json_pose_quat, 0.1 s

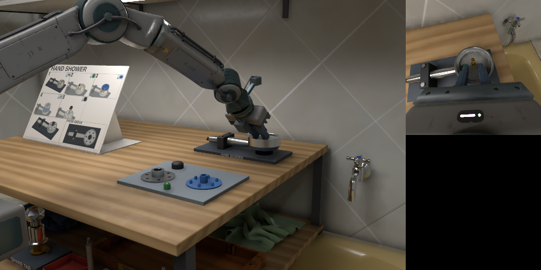R 805 -315 69, 70 -12 -70, -18 -98 -1, 23. Base. Camera -238 -764 329, 83 51 -22, 52 -85 -2
{"arm": {"position": [0.805, -0.315, 0.069], "rotation": [0.030, 0.919, -0.083, 0.383], "gripper": 0.023}, "base": [0.000, 0.000, 0.000]}

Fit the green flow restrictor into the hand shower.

{"arm": {"position": [0.802, -0.312, 0.069]}}
